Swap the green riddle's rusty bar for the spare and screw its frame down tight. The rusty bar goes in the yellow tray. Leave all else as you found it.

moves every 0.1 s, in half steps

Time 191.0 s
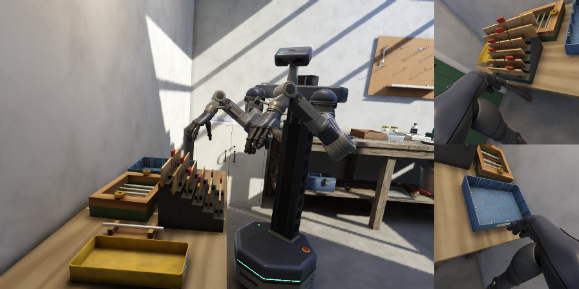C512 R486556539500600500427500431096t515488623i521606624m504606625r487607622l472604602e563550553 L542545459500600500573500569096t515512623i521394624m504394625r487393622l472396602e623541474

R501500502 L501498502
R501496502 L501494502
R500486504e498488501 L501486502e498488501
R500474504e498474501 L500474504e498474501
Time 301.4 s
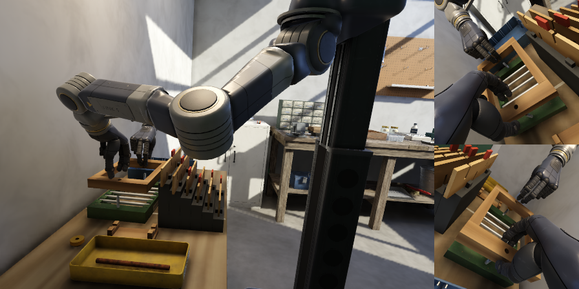C512 R440564457499598479492479403025t515526624i524566626m507566625r490543556l478542551e509526467 L436555405500600500492500400044t515482625i524424626m507424626r490460566l478461560e498511343

R503502492
hold
L503498501
hold
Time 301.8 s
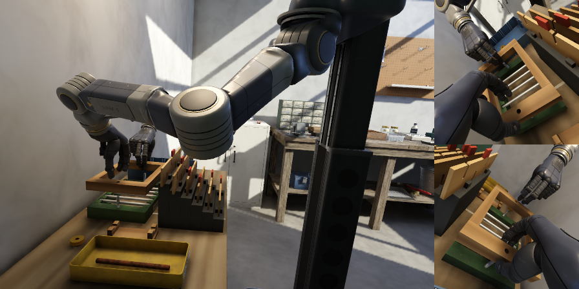C512 R440566455499598478491478403025t515526624i524566626m507566625r490543556l478542551e510526467 L436555405500600500492500400044t515482625i524424626m507424626r490460566l478461560e498511343

hold
hold
R503498505
Rt504524493i498486495m499486494
hold
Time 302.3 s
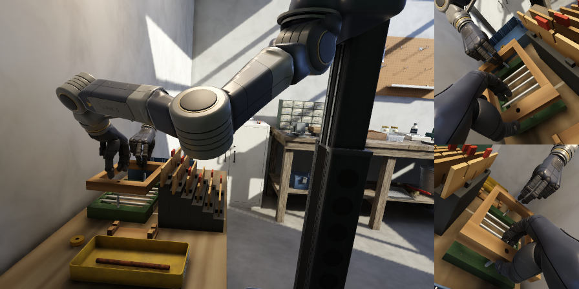C512 R440566455499598478491478403025t515526624i524566626m507566625r490543556l478542551e510526467 L436555405500600500492500400044t515482625i524424626m507424626r490460566l478461560e498511343

hold
L505516502t500498500i500502500m500502500
L505534502
L505538502t500499500
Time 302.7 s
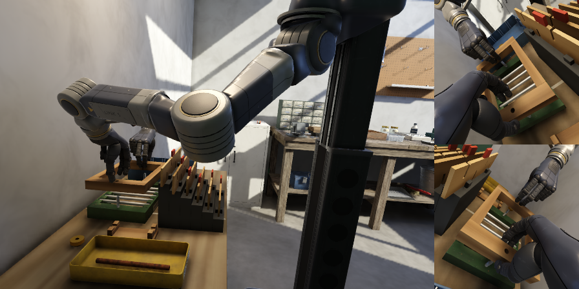C512 R440566455499598478491478403025t516526624i524566625m507566625r490543556l478542551e510526467 L436559405500600500492500400041t515481625i524425626m507425626r490460566l478461560e498513344

L504530503
L503524501
L503516501
L503508501
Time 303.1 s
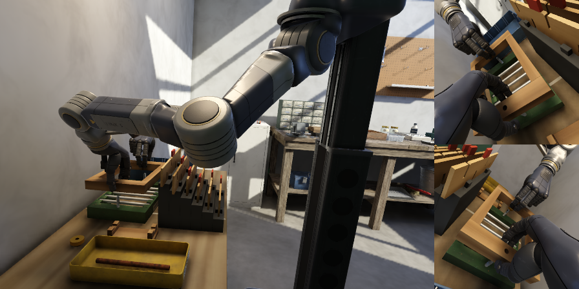C512 R440566455499598478491478403025t516526624i524566625m507566625r490543556l478542551e510526467 L436565405500600500492500400040t515481625i524426626m507426626r490460566l478461560e499515345

hold
hold
Rt502524493m498487495
Lt500496500i500505500m500505500
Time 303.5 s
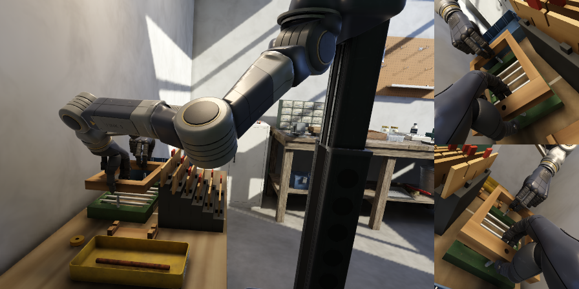C512 R440566455499598478491478403025t516526624i524566625m507566625r490543556l478542551e510526467 L436565405500600500492500400040t515481625i524426626m507426626r490460566l478461560e499515345

Lt500488500i500513500m500513500
Lt500488500i500513500m500513500
Lt500493500i500502499m500502499
Lt500493497i499504498m499503497r500500499l501500499
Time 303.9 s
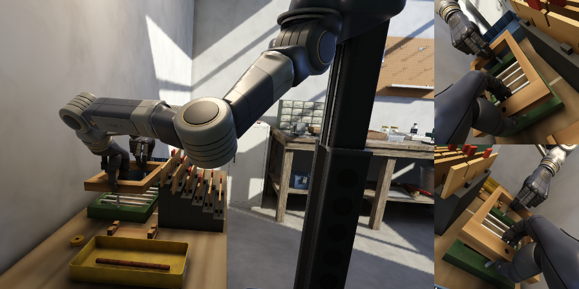C512 R440566455499598478492478403025t516526624i524566625m505566626r490543556l478542551e510526467 L436565405500600500492500400027t515474625i524433626m507432626r490460566l478461560e499515345

Lt501484495i498508497m499508496r500500497l501500497
Rt501524492m500487494 Lt502479492i498512496m499512495
Lr500500497l501499497
R504496503500500500500 Lt502479493i498513496m500513495r500500497l501499497
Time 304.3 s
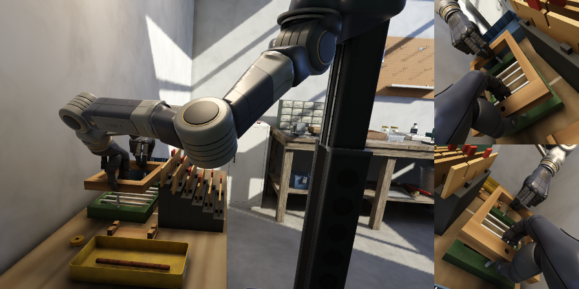C512 R440566455499598478491478403025t516526624i524566625m506566626r490543556l478542551e510526467 L436565405500600500492500400025t515473624i524433625m506433625r490460562l479461556e499515345

hold
Lr500500497l500500498
R503500501 L503500501500498500500
R501506502499498503500 L507508501501496502500i499513497r500499497l500500498
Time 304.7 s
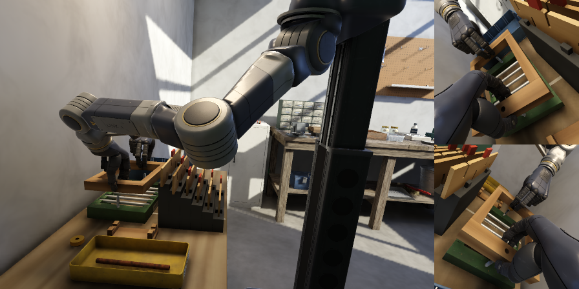C512 R440566455499598479492479403025t516526624i524566625m506566626r490543556l478542551e510526467 L436566405500600501493501400025t515473624i523434625m507433625r490460559l479460553e500515345

R501514502501496506500 L511516499500494504500
R504516503501496506500 L509518500500496504500
R504514503 L507516501r500499498l500499499
R502510504e494494501 L504514500501500502500
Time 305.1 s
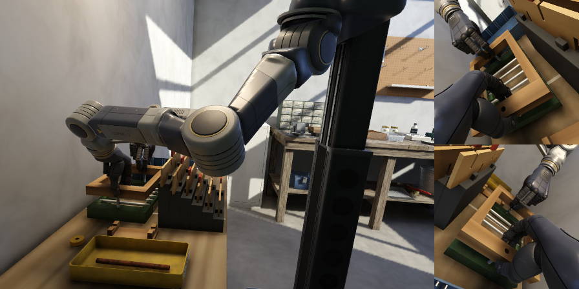C512 R440569455497598480494479402025t516526624i524566625m506566626r490543556l478542551e510527468 L437569405497600501495501400025t515473624i524434626m507433625r490459557l479460552e503518345

R501510502 L503512501
R503508501t500523493i498485495 L502510499m499512496r499498499l500499499
R504508503 L503510501
hold
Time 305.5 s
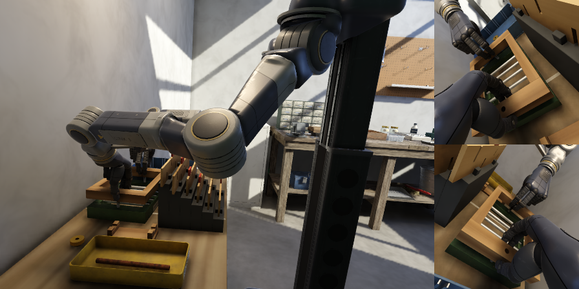C512 R440572455497598480494479402025t515526624i524566625m506566626r490543556l478542551e510526468 L437572405497600502495501400025t515473624i524434626m507433625r490457556l478459551e503519346

hold
hold
R503508501 L503510501e496496500
R503520501 L503520501
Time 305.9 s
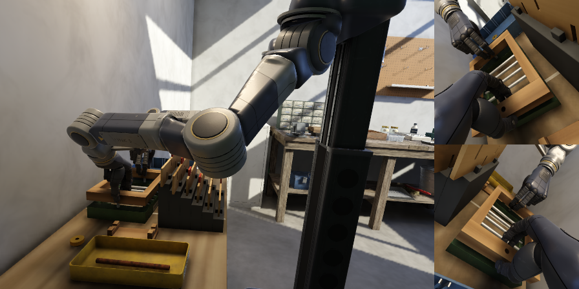C512 R440574455497598480494480402025t515526624i524566625m506566626r490543556l478542551e510527468 L438574405497600501495501400025t515473624i524434626m507433625r489457556l478458551e503519346

R503522501498498501500 L502522499
R504518503 L503520501
R504514503 L503516501
R504508503 L503510501
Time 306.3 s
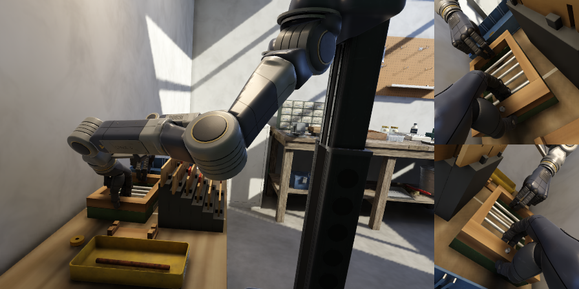C512 R440578455497598479495479402025t515526624i524566625m506566626r490543556l478542551e511527469 L437578405497600501495501400025t515473624i524434626m507433625r489457556l478458551e504521347

R504502503 L503504501
hold
hold
R503502501502500499500t500512497i499492498m500493497 Lt501489497i499507498m499506498
Rt499500500i500499500m500499500 Lt499500500i500501500m500501500
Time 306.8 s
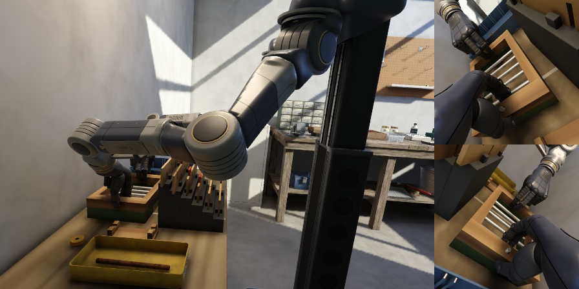C512 R440578455497598480495479402025t515526624i524566625m506566626r490543556l478542551e511527469 L437578405497600502495501400025t515473624i524434626m507433625r489457556l478458551e504521347

Rt500498500i500502500m500501500 Lt500501500i500498500m500499500
Rt500497500i500503500m500503500 Lt500502500i500497500m500497500
Rt500497500i500504500m500504500 Lt500503500i500496500m500496500
Rt500493500i500507500m500509500r500499502l500499501 Lt500507500i500492500m500493500r500501502l500501501
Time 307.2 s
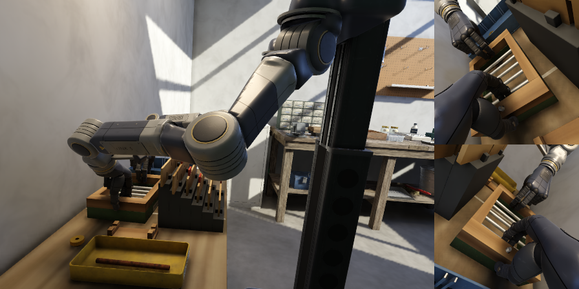C512 R440579455497598480495480402031t515523624i524569626m506569626r490543556l478542551e511527469 L437579405497600501495501400030t515475624i524431626m506430626r489457556l478458551e504521347

R503496501t500495500m500506500r500498506l501497503 Lr501504504l501502505
Rr500498506l500499504 Li500497499r500501505l501501504
Rm500500499r500497504l501499503 Lr500501503l501502504
Rr500500504l501499505 Lr500499504l501501504
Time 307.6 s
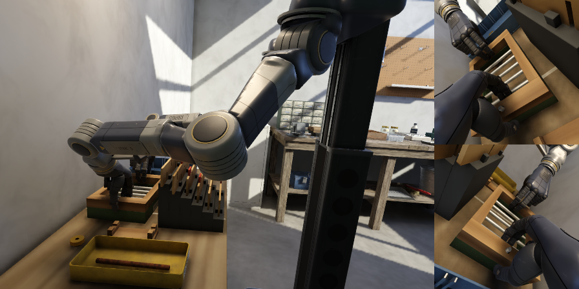C512 R440579455497598480495480402042t515518624i524576626m506575626r490540562l478540554e511527469 L438579405497600501495501400042t515482624i524425625m507424626r490459560l478460555e504521347

Lm500501499l500501504
Rr500501503l500500504 Lr500499503
R503486501 L503486501r500500502
R503462501 L503464501
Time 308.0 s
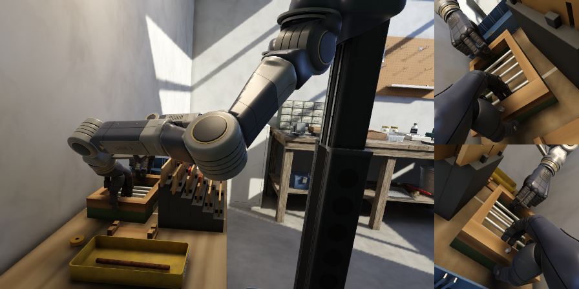C512 R440578455497598480495480402043t515518624i524576626m506575625r490540565l479539559e511527469 L438578405497600501495501400042t515482624i524425625m506425625r490459564l478461559e504521347

R504442514500502500500 L498442490500496500500r500501501
R509432538504508498500 L492430473499492498500r500501501
R515444564510516498500 L481442451499488498500e493470477
R519472586514522496500 L470470428499482498500e498474477
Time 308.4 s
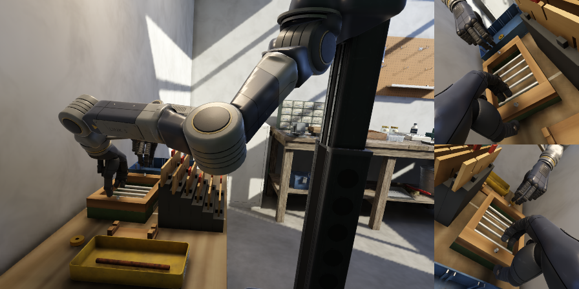C512 R441565463496599484488484402043t515518624i524576626m506575625r490540566l478539560e511527468 L435565399497600501501501400042t515482624i524425625m507425625r490460565l478461559e503516342

R521494601514526493500e500508520 L465492411499478498500e500482482
R521500605515526495500e498506523 L464498409501476497500e499484487
R518508600515524495500 L468512418498478496500e493486494
R518522589514522496500 L475536432499484498500e489494505
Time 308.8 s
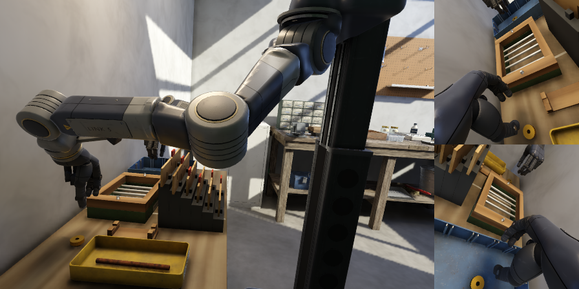C512 R445564483498600494471494404043t515518624i524576626m506575625r490540566l478539560e512529473 L428565382499600501516501401042t515482624i524425625m507425625r490460566l478461559e503512339

R513534565510516498500 L485548458500490500500
R508542532 L495548485
R503536507502500499500 L501534497
R502518499 L503514501498500501500
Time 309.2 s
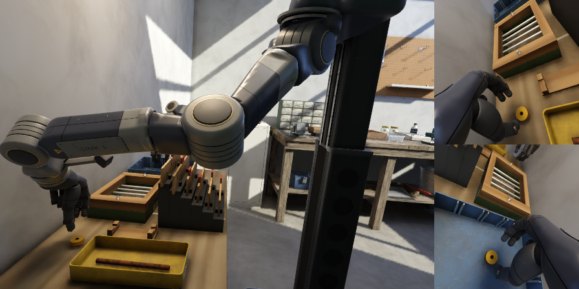C512 R447573494500600500462500407043t515518624i524576626m506575625r490540566l478539560e514532476 L424575374500600501522501403042t515482624i524425625m507425625r490460566l478461559e502514341

hold
hold
R503498501
R503510501t500503500i500497500m500499500 L503510501t501498500i499500500m500501500
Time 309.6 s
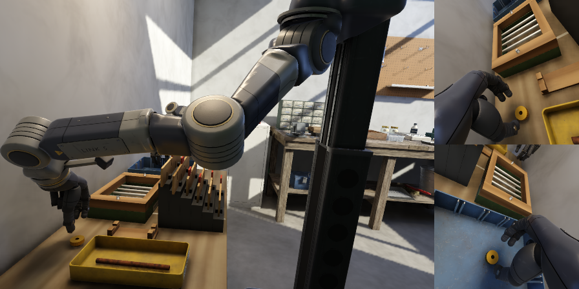C512 R447573494500600500463500407043t515518624i524576626m506575625r490540566l478539560e514532476 L424576374500600500522500403042t515482624i524425625m507425625r490460566l478461559e502514341

R501530502t501511499i499494499m500495499r500500498l500500498 L502530499t501490499i499504500m500504499r500500499l501499499
R501544502t500505500i500497500m500498500r499500500l501500500 L503542501t500496500i500501500m500501500r500500501l501500500
R501544502t500498500i500502500m500501500r500500501 L503544501t500502501m500499501r500500501
R503538501l500500501 L503536501m500498501l500500501
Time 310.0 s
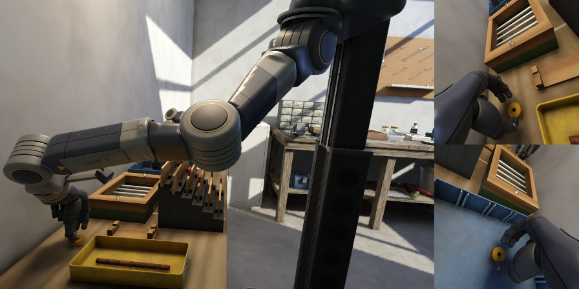C512 R447581494500600500463500407032t515524624i523572625m506572625r490540565l479539559e515533478 L424583374500600500522500403035t515476624i524427625m506427625r490460566l479461559e501516345

R503528501i500502500 L503524501
R503514501 L503514501t500501500
R503504501
hold
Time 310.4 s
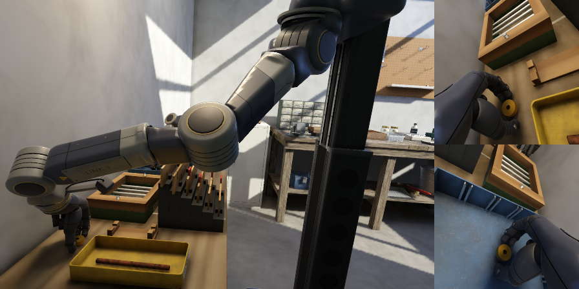C512 R447586494500600500463500407040t515520624i524574625m506574625r490540566l478539560e516534478 L424588374500600500522500402040t515481625i524426625m507426625r490460566l479461560e501517347

L503498501
hold
Rt500508500i500491500m500492500 Lt500491500i500507501m500509500
Rt500502500i500499500m500499500 Lt500497499i499500500m500501499
Rt500507499i500497499m500498499r500500499l501500499 Lt500492499i499503500m500503499r500500498l500500499
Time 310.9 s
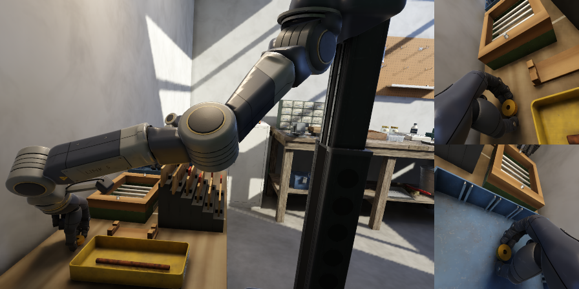C512 R447586494500600500463500407032t515524624i524570626m506571625r490540566l478539560e516534478 L424588374500600500522500403032t515476624i523429625m507430625r490460566l479461560e501517347

Rt500503500i500494500m500496500r499500500l501500500 Lt501487497i499506498m500505498r500500497l501500497
Ri500495500m500496500 Lt501485497i500508499m499508499r500500497
Rt500502501i500496500m500497501r500500501 Lt500502501i501499500m500503501r500500501l500500501
Rt500503501i500499500m500496501 Lt500501500i500501500m500499500
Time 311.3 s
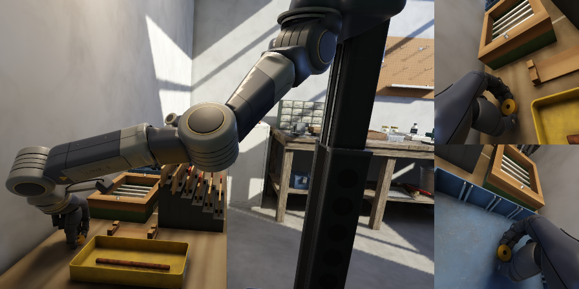C512 R447586494500600500463500407025t515526624i524566625m506567625r490540566l479539560e516534478 L424588374500600500522500403024t516470624i524431625m506433625r490460564l479461557e501517347

Rt500500499m500501500 Lt500494498i499503499m500501499r500500499l500499500
Rt500504498i500497499m500499499r500500499l500500499 Lt500489497i499505499m500502498r500500497l501500497
Rt501509497i499494498m500497498r500500497l500500497 Lt500491498m500503499l501499497
R503486501t501507499i499496499m500497499 L504482503t501491498i500505499m500504499r500500497l501500498
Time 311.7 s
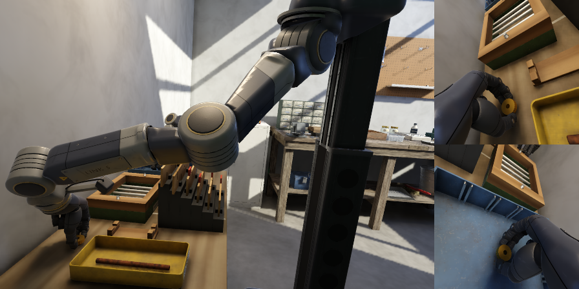C512 R447586494500600500463500407023t515528624i524565625m506566625r490540564l479539558e516534478 L424588374500600500522500403023t515469623i523431625m506432624r490460562l479460556e501517347

R503460501t501505499r500500497l501500497 L504456503i500506499m500505499r500500497l500500498
R502432495t501506499r500500497e485488487 L503428501t501491498l500500498e506480471
R501408488t501508498i499495499m500497499r500500497l501501498e480482481 L504404503t501490498i499507499m500505499r500500497l500500498e505472464
R496414469500482500500t501509498i499494499r500500497l500500498e473476486 L506408513500482500500t501489497l500499498
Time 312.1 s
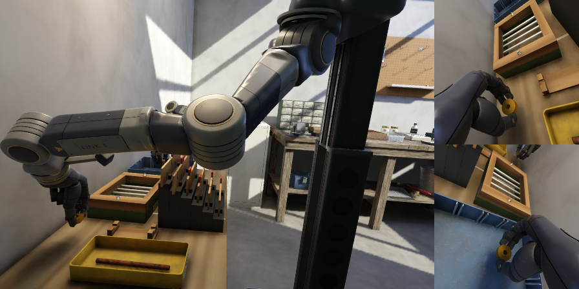C512 R447572493500600500463500407023t515528624i523565625m506566625r490540561l479540555e514532475 L425574374500600500522500403022t515470624i524432625m506433625r490460559l479460554e503514340

R489442434500450500500t501511497i499493498m500496498r500500497l500500498e463468493 L511438524499450498500t501488497m500506499r500499498l500499498
R485470412499432498500t501512497m500495498l500500498e462464494 L514468531499428498500i499507498m500506498l500499498
R485488408499432498500r500501498l500501498e463462493 L512482534500418500500e562554504
R486496409500434500500t501513497i499493498m500495499r500501498e465460492 L513490536501414502500r499499499l500499499
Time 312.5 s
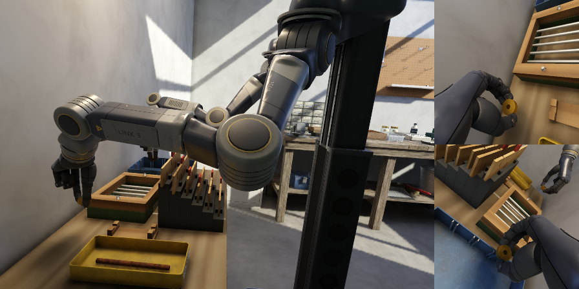C512 R443564473500600501512500401022t515529624i523565625m506566624r490541558l479540552e506525473 L427565380500600499571499430022t515470624i524433625m507434625r490459557l478459551e515520336

R487498411498438501500l500501499e463454493 L513494536501414502500
R487500416498442501500 L513496538500416500500
R493508437500456500500r499501499l500501499 L514496540500412500500t501487496r500499499
R497518461500472500500 L514498540500408500500
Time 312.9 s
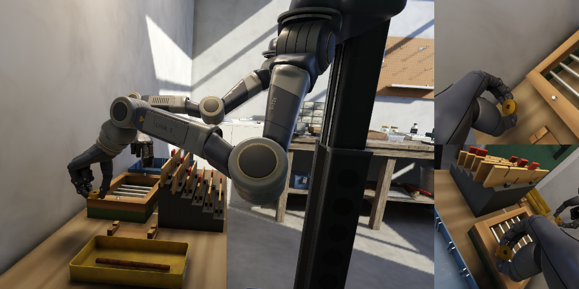C512 R440565458500600501547501412021t514529624i523565625m506566625r490541557l478541551e499515472 L429564387500600500598500479022t515470624i524433625m507434625r490458556l478458551e521530343

R499516483498486501500 L514498540500406500500
R500506496t502512497r500502499 L515500542498402501500
R503500501498500501500 L518500542497400499500
L518500542499398498500e421486577
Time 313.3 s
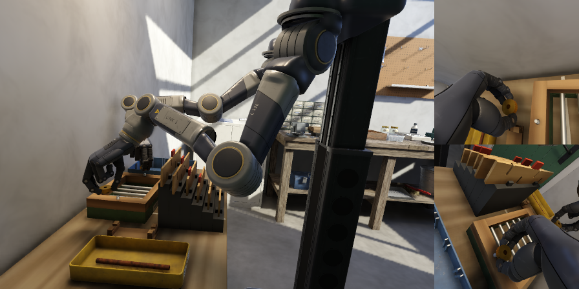C512 R439567455500600500553500415022t515529624i523565625m506566625r490543556l478542551e497513473 L432564396500600501587500550022t515470624i524433625m507434625r490458556l478458551e513535359

L515500542499398498500e418476580
L515498542497400499500e425472590
L516506534497422499500e448476578
L513516523499452498500
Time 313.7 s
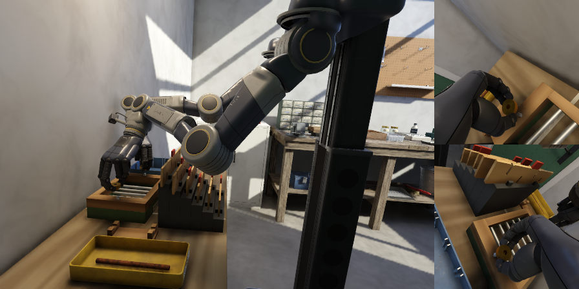C512 R439567456500600500552500415022t515529624i523565625m506566625r490543556l478542551e497513473 L435566405500600500530500595022t515470624i524433625m507434625r490458556l478458551e499530376

L507516510500474500500
hold
hold
hold
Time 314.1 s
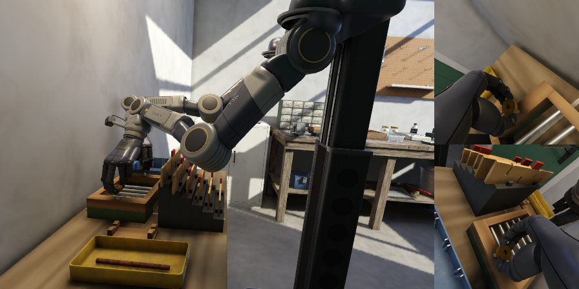C512 R439567455500600500552500415022t515529624i523565625m506566625r490543556l478542551e497513473 L436567406500600500523500597022t515470624i524433625m507434625r490458556l478458551e498529379

L503500501
R503508501 L504508503
R504518500 L504518505
R505518502 L504518503502500499500
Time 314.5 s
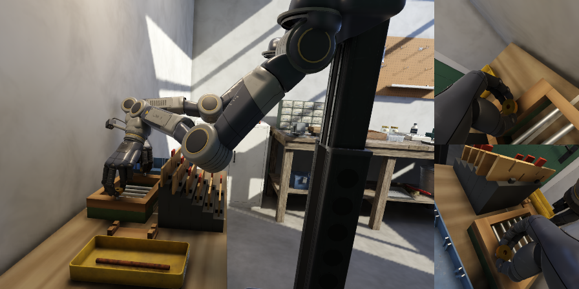C512 R439570455500600500552500415022t515529624i523565625m506566625r490543556l478542551e497513473 L436570406500600500523500597022t515470624i524433625m507434625r490458556l478458551e499530380

R505512502 L503514501
R504506500
L503500501
hold
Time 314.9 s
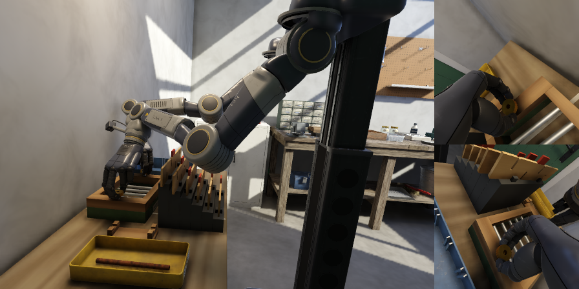C512 R440571456500600500552500415021t515529624i524565625m506566625r490543556l478542551e497513473 L436571406500600500523500597022t515469624i524432625m507434625r490458556l478458551e499530380

hold
R502500499500530500500 L503500501500532500500
R502500499500562500500 L502500499500564500500t502487497i499507499r500499500
R503500501500578500500 L504500498500578500500e542522443
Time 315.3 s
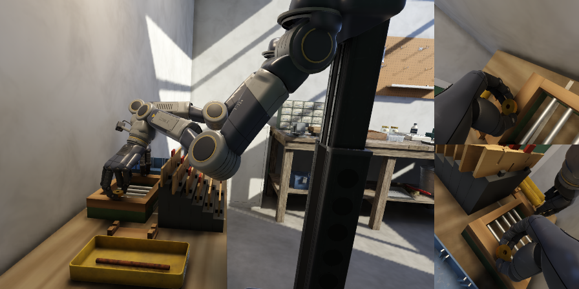C512 R440571456500600500532500405021t515529624i524565625m506566625r490543556l478542551e502519471 L436571406500600500545500589022t515469624i524432625m506433625r490458556l478458551e503533375

R502500499500586500500 L502500499500586500500
R502502499500596500500e577552457 L502502499500596500500e560518434
R502502499500604500500 L502502499501604502500
R502502499500608500500 L502500499503606501500e561504436
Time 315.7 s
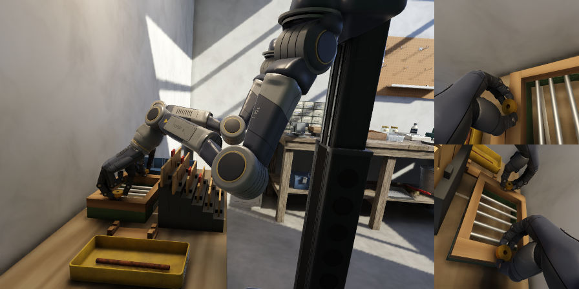C512 R440571455500600500463500407021t515529624i524564625m506565625r490543556l478542551e519531462 L437571406500600500593500538022t516469624i524432625m506434625r490457556l478458551e516537361

R502502499500610500500e592536465 L502500499500608500500
R500502500500608500500 L500502500500606500500
R501500502501604502500e574514470 L500502500500604500500
R501500502501600502500t503513496 L501502502502598499500
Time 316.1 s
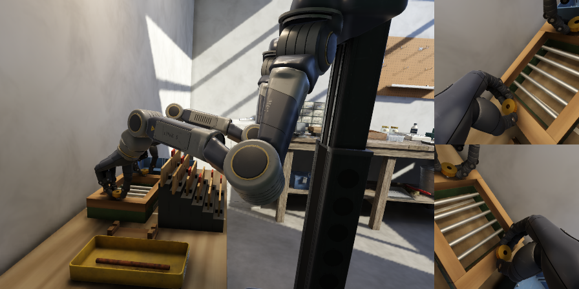C512 R440571455500600500404500472021t514529624i524564625m506565625r490543556l478542551e537537455 L436572405500600499587499451021t516469624i524432626m506434625r490457556l478458551e520531346

R501502502500594500500 L500502500502592499500
R501500502500592500500 L500502500500592500500
R501500502501594502500 L501502502500594500500
R501502502502596499500 L501502502502596499500t499488496
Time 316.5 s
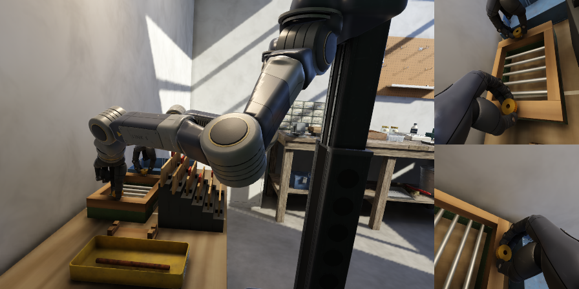C512 R440572455500600499409500541021t515529624i524564625m506565625r490543556l478542551e542533447 L436572405500600499536500407021t517469624i524432626m506434625r490457556l478458551e510520340

R502502499502600499500 L501502502501600497500
R500502500502602499500 L502500504499602498500
R501502502500596500500 L502500504500596500500e416452562
R501500502500582500500 L502500504500582500500
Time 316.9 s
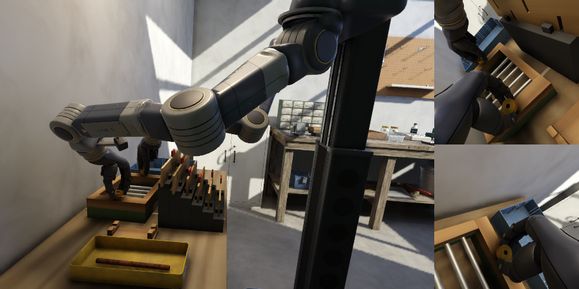C512 R440572455500600499459500591021t514529623i524564625m506566625r490543556l478542551e532522439 L435572405500600500465500406021t516469624i524432626m506433625r490457556l478458551e493511350

R501500502502548499500t504512497m500495498 L502498504500548500500
L504498503499516498500
R503500501500502500500
hold
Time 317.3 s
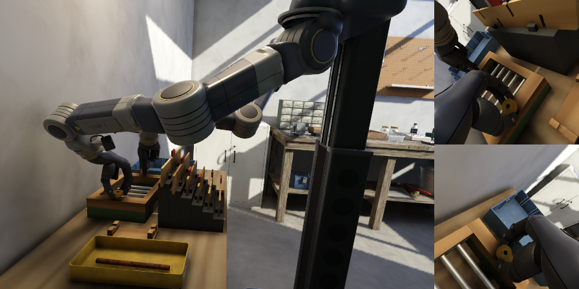C512 R440572455500600501472499596021t515529624i523564625m506565625r490543556l478542551e526518439 L435572405500600500452500412021t516469624i524432626m506433625r490457556l478458551e489508355

Rt503509498i499495499m500496499 L504500503t499492498i499505499m500504499
R503498501t501503500i500499500m500499500 L504498505t500498500i500501500m500501500
R503498501500490500500t500499500i500501500m500501500 L506498504500492500500t500501500i500499500m500499500
R503500501500460500500t500498500i500502500m500502500e534520497 L506500504500462500500t500501500i500497500m500497500
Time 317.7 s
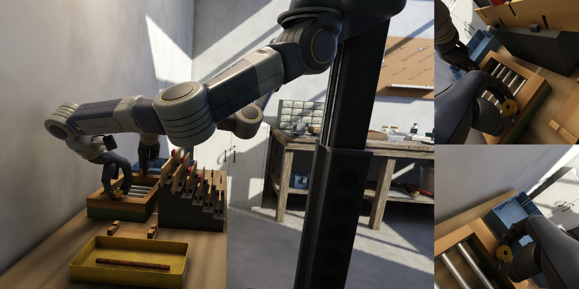C512 R439571455500600500465500594024t514527624i524566625m506567625r490543556l478542551e527519439 L435572405500600500458500409025t516472624i524432626m506433625r490457556l478458551e489509354

R504500503498430501500t500497500i500503500m500503500 L505500502498430501500t500502500i500496500m500496500
R505498502500410500500 L504498500498410501500m500498500e573538439
R505496502500402500500 L505496502500400500500t501501499i500499500
R503498505500402500500t500499500i500502500m500501500r500498504l500499503 L504498503500402500500t500503500r500501502l500501502
